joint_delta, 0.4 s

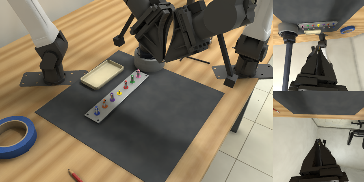R joints 83 -20 129 22 128 9, 195 -2 156, 68 52 -52, -71 64 -28, 7. L joints 41 -7 110 61 37 -90, 211 20 165, -40 -71 -58, 72 -64 28, 7. Camera 728 -98 530, -74 6 -67, 7 100 1

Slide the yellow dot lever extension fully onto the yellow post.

R500500500500500500515 L500500500500500500493
